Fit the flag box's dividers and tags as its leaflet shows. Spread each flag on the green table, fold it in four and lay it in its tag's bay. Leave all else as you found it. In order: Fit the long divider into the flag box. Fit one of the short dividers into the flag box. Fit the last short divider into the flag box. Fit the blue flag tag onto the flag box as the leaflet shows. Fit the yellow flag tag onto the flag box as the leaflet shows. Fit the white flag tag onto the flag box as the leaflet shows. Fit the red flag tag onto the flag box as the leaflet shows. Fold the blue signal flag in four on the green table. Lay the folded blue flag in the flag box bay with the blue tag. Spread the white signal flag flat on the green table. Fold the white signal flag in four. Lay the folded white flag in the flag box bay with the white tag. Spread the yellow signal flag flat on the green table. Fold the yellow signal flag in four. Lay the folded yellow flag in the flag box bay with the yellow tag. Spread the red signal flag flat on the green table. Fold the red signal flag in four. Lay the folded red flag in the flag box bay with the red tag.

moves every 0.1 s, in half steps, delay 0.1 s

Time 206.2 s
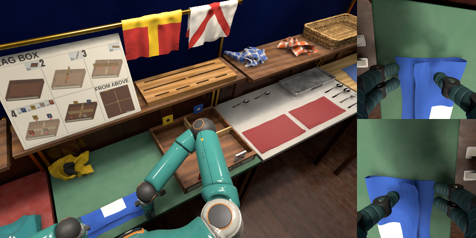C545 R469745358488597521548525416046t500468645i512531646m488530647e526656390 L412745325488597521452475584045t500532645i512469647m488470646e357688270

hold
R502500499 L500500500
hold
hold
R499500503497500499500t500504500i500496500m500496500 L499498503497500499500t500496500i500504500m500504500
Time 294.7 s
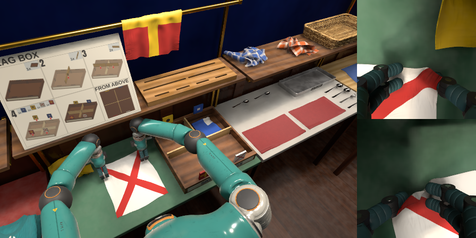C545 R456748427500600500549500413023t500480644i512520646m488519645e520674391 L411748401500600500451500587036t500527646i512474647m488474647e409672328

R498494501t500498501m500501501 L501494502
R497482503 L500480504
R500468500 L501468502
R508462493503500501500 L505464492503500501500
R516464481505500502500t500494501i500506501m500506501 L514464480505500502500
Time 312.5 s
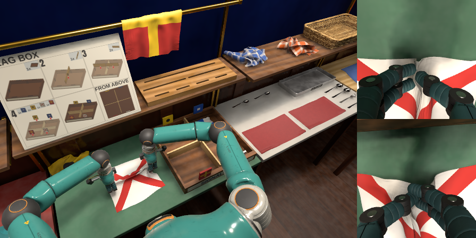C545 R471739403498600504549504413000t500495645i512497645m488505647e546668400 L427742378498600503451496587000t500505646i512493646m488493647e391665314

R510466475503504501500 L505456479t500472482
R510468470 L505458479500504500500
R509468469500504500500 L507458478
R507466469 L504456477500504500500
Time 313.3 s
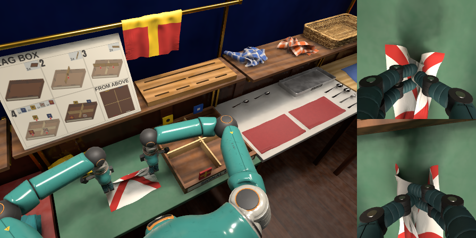C545 R474724391498600505544505410000t500495645i512497645m488505647e549661401 L430724368498600504456495589000t500505646i512493646m488493647e385654307

R507462469500504500500 L504462477500504500500
R507464469500504500500 L504462477498504501500
R507468467497506499500 L502468478497506499500
R504468466497510499500 L499468481497510499500
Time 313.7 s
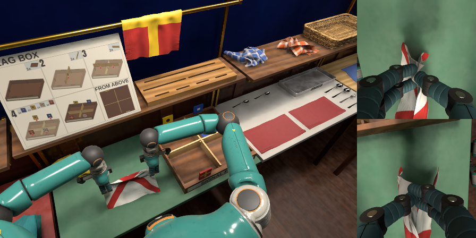C545 R476716384498600505540505409000t500495645i512497645m488505647e549656401 L430716363498600504459495591000t500505646i512493646m488493647e384649304

R502472461497514499500 L494472483497514499500
R500476457495516498500 L492476486497518499500
R500478457495518498500 L491478488496518500500
R498480462495518498500 L489480489496518500500
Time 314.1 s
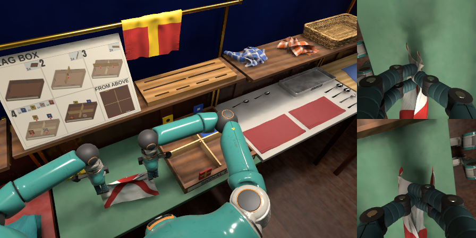C545 R476711375500600503529503404000t500496645i512497645m488504647e547653400 L429710360499600502470498595000t500505646i512493646m488493646e382647301

R499484464495516498500 L490482491496516500500
R499486470497512499500 L495486491497512499500
R500490478497508499500 L496490495497508499500
R499494487
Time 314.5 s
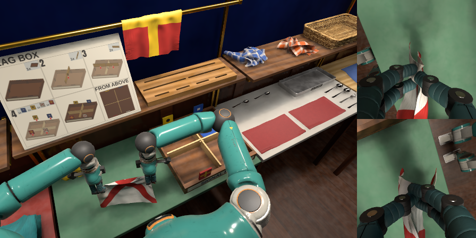C545 R476707369501600501520500402000t500496645i512497645m488504647e544652400 L427707358500600500479500598000t500505646i512493646m488493646e381645299

R499498496500502500500 L500498500500502500500
L500500500
hold
hold
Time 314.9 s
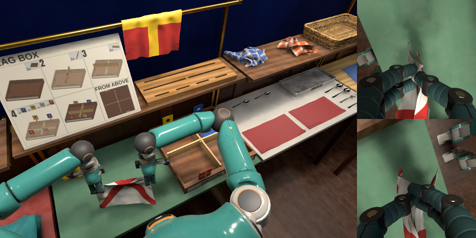C545 R476707368501600501519500402000t500496645i512497645m488504647e543652400 L427707358500600500480500598000t500505646i512493646m488493646e381645299

hold
hold
hold
hold
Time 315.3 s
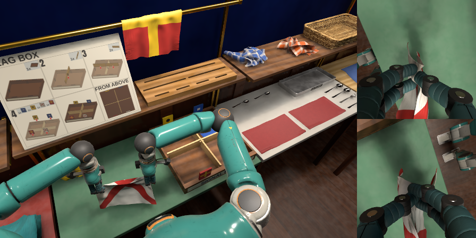C545 R476707368501600501519500402000t500496645i512497645m488504647e543652400 L427707358500600500480500598000t500505646i512493646m488493646e381645299

hold
hold
hold
hold
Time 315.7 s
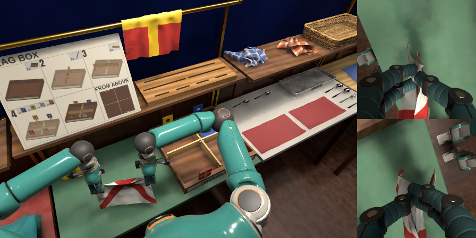C545 R476707368501600501519500402000t500496645i512497645m488504647e543652400 L427707358500600500480500598000t500505646i512493646m488493646e381645299

hold
hold
hold
hold
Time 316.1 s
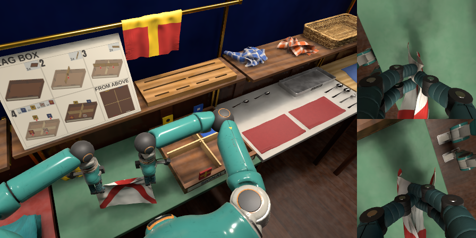C545 R476707368501600501519500402000t500496645i512497645m488504647e543652400 L427707358500600500480500598000t500505646i512493646m488493646e381645299

hold
hold
hold
hold
R498504488500504500500 L497502497500506500500
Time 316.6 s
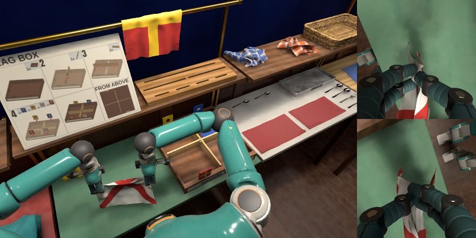C545 R476707368501600501519500402000t500496645i512497645m488504647e543652400 L427707358500600500481500598000t500505646i512493646m488493646e381645299

R495506476500510500500 L492506495500510500500
R493508466500514500500 L488508492500514500500
R491508461500518500500 L487508488500516500500
R489510455500520500500 L484510487500520500500
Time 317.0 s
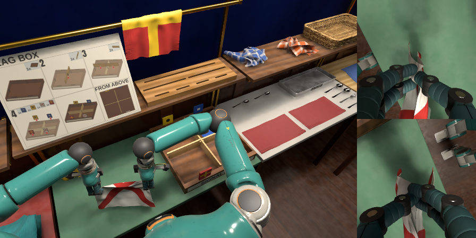C545 R475709362501600501509501400000t500496645i512497645m488504647e539653399 L425708357500600500490500599000t500505646i512493646m488493646e380646297

R488510453500520500500 L484512487500520500500
R488512451498520501500 L485512489501520502500
R486512454498520501500e464500490 L487510490501520502500
R489514461500518500500 L489512494498518501500
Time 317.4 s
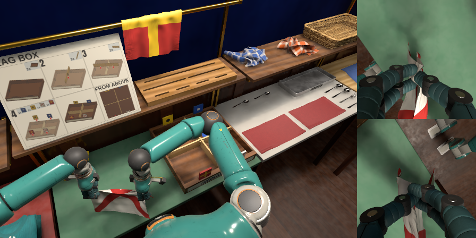C545 R472711351500600500494500400000t500496645i512497645m488504647e531653397 L422711354500600500505500600000t500505646i512493646m488493646e378647293

R492516473500516500500 L491516499498516501500
R496524495500510500500 L496524512500510500500
R500530517 L501530525
R503534531 L504534533500502500500e511514528
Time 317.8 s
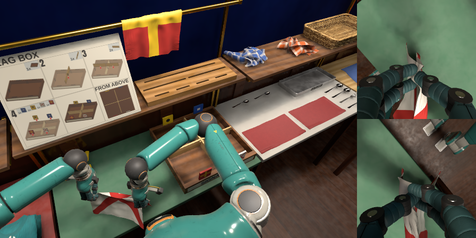C545 R471716350501600501487501401000t500496645i512497645m488504647e529656397 L421716356500600500513500599000t500505646i512493646m488493646e379650295

R506534536 L505536535
R506534538 L504534537
R504532539500502500500 L504534537
R506534538 L506534538
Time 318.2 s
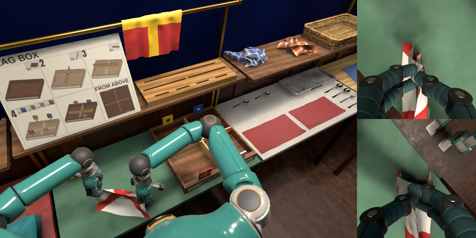C545 R472723358501600500486500401000t500496645i512497645m488504647e534660398 L422723364500600499513501599000t500505646i512493646m488493646e382654302

R506534538 L506534538
R506532538 L506532538
R506532538 L504532537
R506532538 L504532537
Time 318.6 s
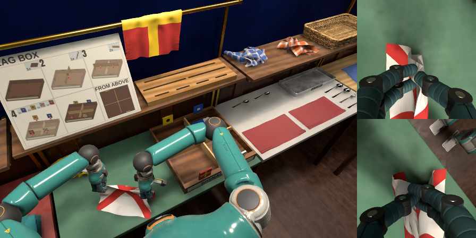C545 R473731366501600500486500401000t500496645i512497645m488504647e540664399 L423730372500600499513501599000t500505646i512493646m488493646e386659309

R506532538 L504534537
R506534538 L504534537
R506534538 L504532539
R504532539 L504532539
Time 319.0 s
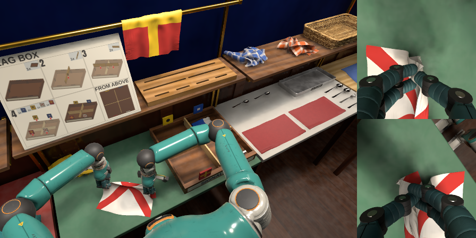C545 R474738374501600500486500401000t500496645i512497645m488504647e544667400 L424737381500600499513501599000t500505646i512493646m488493646e392664315

R504532539 L506532536
R506532538 L506534536
R506532538 L504532539
R506528536501500502500 L504528537
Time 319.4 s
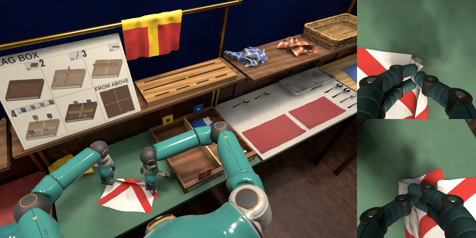C545 R476745382501600500486500401000t500496645i512497645m488504647e546670400 L425745389500600499513501599000t500505646i512493646m488493646e398669321

R504524533 L504524533
R505518528 L504518526
R503512520 L501514519
R502508510 L500508511
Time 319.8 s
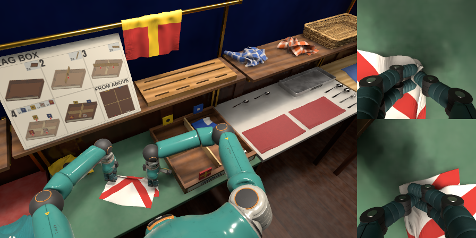C545 R476749388500600500486500401000t500496645i512497645m488504647e548672400 L426748395500600500513500599000t500505646i512493646m488493646e404672325

R501506504e498494501
Re498494501
hold
Rt500525484i500483489m500478488
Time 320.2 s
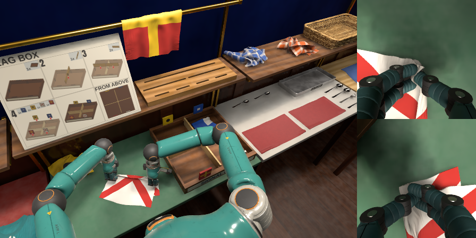C545 R476749389500600500486500401000t500496645i512497645m488504647e548671400 L426749395500600500513500599000t500505646i512493646m488493646e405672326

R503502501t500516490i500492494m500487492 Lt500482488i500512493m500514492
Rt500495498i500513500m500506498 L501500502t500504497i500495499m500495498
R500500500t500482501i500524502m500520500 L501498502t500521500i500481501m500481500
R500498500t500474502i500527502m500524501 L500496500t500525501i500478502m500478501
R499494498t500474502i500521501m500521501 L500494500i500482501m500479501
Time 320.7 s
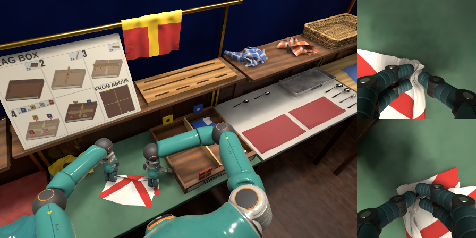C545 R476749389500600500486500401019t500482645i512517647m488519646e548671400 L426748395500600500513500599024t500521645i512480646m488479646e405672326

Rt500480500m500510500 L500494500t500508500i500491500m500490500
R500498500t500491500m500503500 Li500497500m500498500
Rt500499500i500499500 Lm500502500
Rt500509499i500495499m500496499 Li500501500
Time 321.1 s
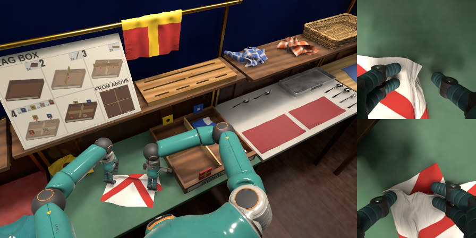C545 R477748389500600500486500401047t500465645i512527646m488529647e548671400 L426748395500600500513500599041t500529645i512471647m488471646e405672326

Rt500517497i500489498m500490498
Rt500522494i500485496m500485496
Rt500514496m500488497
Rt500505499i500494499m500494499
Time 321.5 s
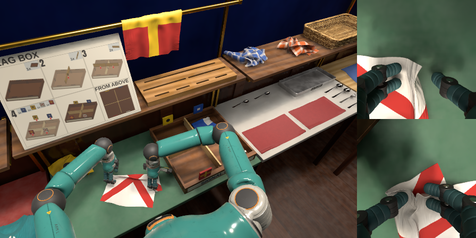C545 R477748389500600500486500401012t500485641i512513643m488516643e548671400 L426748395500600500513500599040t500529645i512472647m488472646e405672326

Rt500487505i500513503m500510503
Rt500485505i500516504m500514504
R499490503 L501492502
R501478508 L500478506
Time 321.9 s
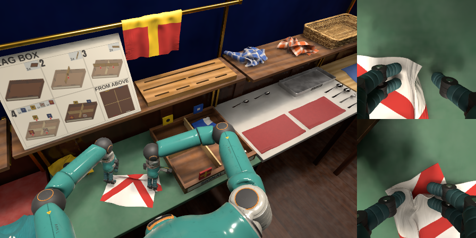C545 R476747389500600500486500401036t500473645i512526647m488526647e548670400 L426747395500600500513500599040t500529645i512472647m488472646e405672326

R504468509502494499500m500502500 L500468500500494500500e494476500
R504466505500488500500 L499466486500488500500e481472490
R503468501500482500500 L497470469500480500500
R501472497500474500500 L495472455500474500500
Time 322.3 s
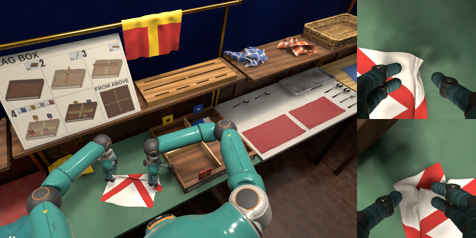C545 R477740390500600500494501400039t500471646i512528647m488528647e550666400 L426740393500600500505500600040t500529645i512472646m488472646e401666324

R502478495500470500500 L495476444499472498500
R502476495500470500500 L497476441499472498500
R500476496500472500500 L499476442500470500500
R497476497500472500500 L502476444500470500500
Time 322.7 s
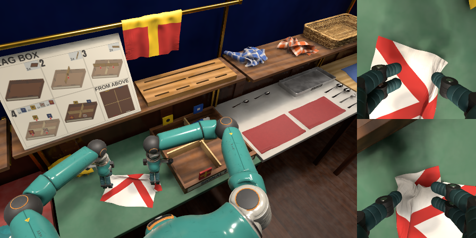C545 R477735389500600500516500401040t500471646i512528647m488528647e550663401 L425735380500600500483500599040t500529645i512472646m488472646e391663315

R496478495500470500500 L504478443499470498500
R494476496500470500500 L505478442497470499500e471478464
R494478496500472500500 L506478444497472499500e476476466
R494480496500476500500 L507478450499476498500
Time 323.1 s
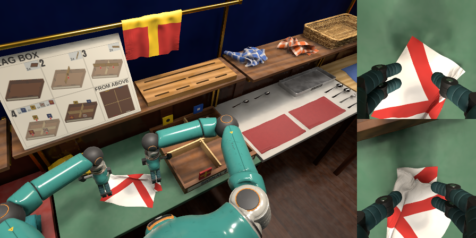C545 R476730389500600500537500407040t500471646i512528647m488528647e549661401 L426730368500600500462500593040t500529645i512472646m488472646e385659307

R494482496500480500500 L506482459499480498500
R495488498499484498500 L504490466498484501500
R496492500500490500500 L503492480498490501500
R498496501500496500500
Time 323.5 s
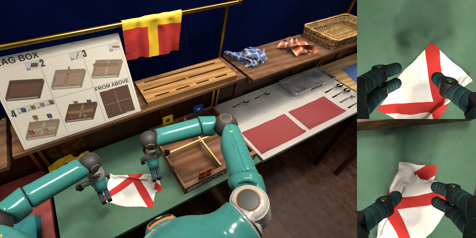C545 R475727388501600500548500412040t500471646i512528647m488528647e548659401 L427727361500600500451500587040t500529645i512472646m488472646e382656302

R500500500
L501500502500500500500
hold
hold
R500502500500502500500t500497500i500503500m500503500 L500502504500502500500t500498500i500502500m500501500
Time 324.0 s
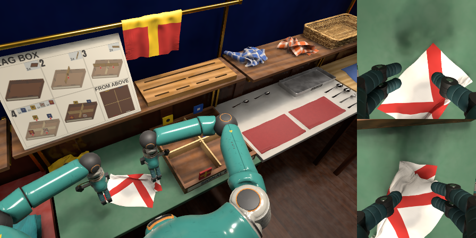C545 R475727388501600500548500412040t500471646i512528647m488528647e548659401 L427727361500600500451500587040t500529645i512472646m488472646e382656302

R498504501500506500500 L500506511500506500500t500491498i500507499m500507499
R498506501500512500500i500503500 L499508520500512500500t500497500i500502500m500502500
R496508501500516500500 L499510526500516500500t500490497i500508498m500508498
R496510501500518500500t500499500 L498512529500518500500t500502501i500499500m500500501
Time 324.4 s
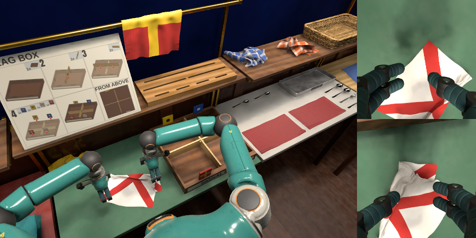C545 R475728388501600500541500409045t500469646i512531647m488531647e548660401 L427728365500600500458500591029t500523644i512477646m488476646e384658305

R496510501500518500500 L498514529500520500500i500498501m500499501
R496510501500520500500 L499514530500520500500t500505502
R498512501500520500500 L499514530500520500500
R498512501500520500500 L499514530500518500500
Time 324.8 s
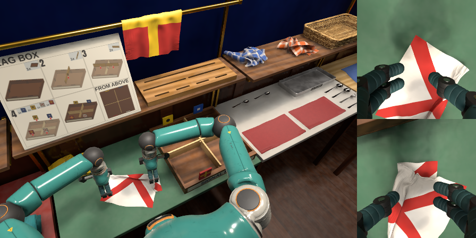C545 R474731388501600500528500404046t500468646i512531647m488531647e547661400 L427731371500600499472501596033t500525645i512475647m488476646e387660309

R496510501500518500500 L499514530501518502500
R496510501500518500500 L499512530501520502500
R496510501500520500500e496500500 L497512531502520499500
R496510501500520500500 L500514532502520499500
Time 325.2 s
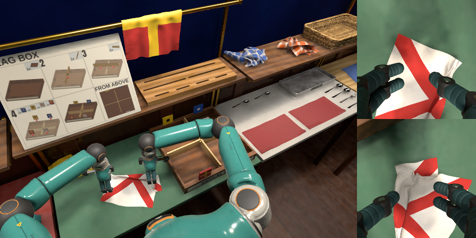C545 R473733389501600500514500401046t500468646i512531647m488531647e546663400 L427734378500600499486501599033t500526646i512475647m488476646e390662314

R496510501500520500500 L500514532500520500500
R496512501500520500500 L499514530501520502500
R496510501500518500500 L499512530501518502500
R496510501500518500500 L499512530500518500500
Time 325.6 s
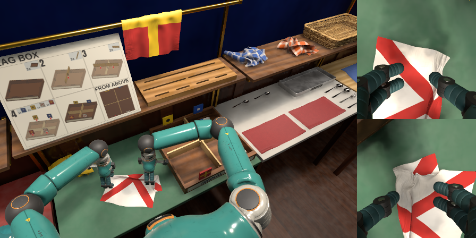C545 R473735389501600500499500400046t500468646i512531647m488531647e545664400 L427737385500600499501501600033t500526646i512475647m488476646e395665318

R496510501500520500500 L500512532500520500500
R496518501500516500500 L500518534500516500500
R494530502500510500500 L499522537502510499500
R495540504500506500500 L500530534502506499500
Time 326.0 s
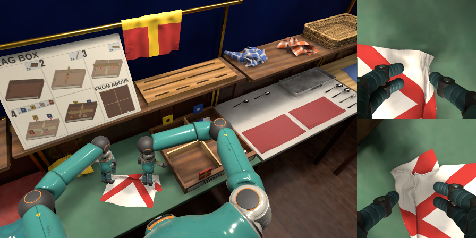C545 R472739389501600500488500401046t500468646i512531647m488531647e544667400 L427741392501600499512501599033t500526646i512475647m488476646e401668323

R497542503 L500532528501502502500
R498540501 L500532517
R500532500 L500528506
R500518500 L500520500
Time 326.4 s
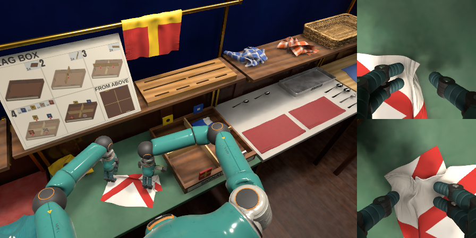C545 R471748390501600500486500401046t500468646i512531647m488531647e543671399 L427747396500600499513501599033t500526646i512475647m488476646e406672326

R500508500
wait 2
Rt500501500i500499500m500499500
R500498500t500505500i500495500m500495500
R500496500
